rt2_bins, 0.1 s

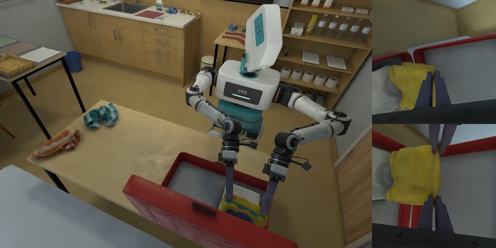R 722 113 259, 73 30 -62, 66 -4 75, 7. L 717 242 260, 75 2 -66, 66 -3 75, 7. Base. Camera 1131 108 968, -66 -30 -69, -43 90 3

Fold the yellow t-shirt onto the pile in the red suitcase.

0 128 128 128 128 128 128 246 128 128 128 128 128 128 243 128 128 128
